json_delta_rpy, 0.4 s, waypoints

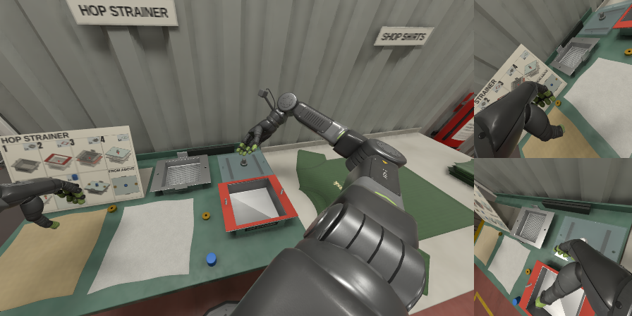R 391 -426 203, -20 84 -50, 79 -17 -60, 96, tips 15 -12 123, 21 106 124, 4 107 126, -12 107 121, -28 102 104. L 530 103 192, 0 0 -100, -65 76 0, 53, tips 15 -13 124, 21 -81 125, 4 -81 125, -12 -82 122, -27 -84 109. Base. Head -43 39. Camera 63 -61 568, 55 -53 -64, -69 -73 1

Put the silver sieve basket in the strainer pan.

{"right": {"position": {"x": 35.6, "y": 25.2, "z": -2.3}, "rotation": {"roll": -3.0, "pitch": -8.0, "yaw": 10.2}, "thumb": {"thumb_x": 0.2, "thumb_y": 0.6, "thumb_z": -0.4}, "index": {"index_x": -0.1, "index_y": -0.4, "index_z": -0.3}, "middle": {"middle_x": 0.0, "middle_y": -0.1, "middle_z": 0.1}, "ring": {"ring_x": 0.0, "ring_y": 0.2, "ring_z": -0.1}, "little": {"little_x": -0.9, "little_y": 2.8, "little_z": -1.9}}, "left": {"position": {"x": 0.4, "y": -0.2, "z": -0.4}, "thumb": {"thumb_x": 0.1, "thumb_y": 0.3, "thumb_z": 0.0}, "index": {"index_x": 0.0, "index_y": -0.2, "index_z": -0.4}, "middle": {"middle_x": 0.0, "middle_y": -0.2, "middle_z": 0.0}, "ring": {"ring_x": 0.0, "ring_y": 0.2, "ring_z": 0.0}, "little": {"little_x": -0.3, "little_y": 0.3, "little_z": 0.0}}, "base": {"forward": 0.0, "left": -0.1, "turn_left": 0.0}, "head": {"pan": 0.1, "tilt": 0.0}}
